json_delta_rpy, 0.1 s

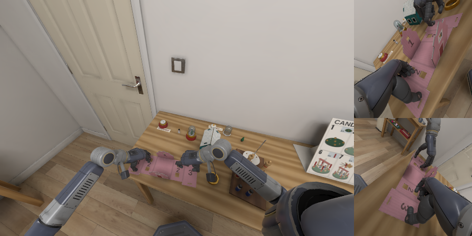R 373 -114 834, 1 1 -100, 40 92 2, 29, tips 16 17 107, 16 77 108, 6 44 74, -10 40 66, -21 39 60. L 445 122 816, 0 0 -100, -56 83 0, 58, tips 15 -11 124, 21 -84 125, 4 -83 125, -12 -87 122, -27 -88 110. Base. Camera 112 -15 1438, 73 -12 -67, -17 -99 0

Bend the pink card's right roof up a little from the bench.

{"right": {"position": {"x": -5.8, "y": -5.9, "z": -4.1}, "rotation": {"roll": 0.4, "pitch": -0.1, "yaw": -3.5}}, "left": {"grip": 0.64}}
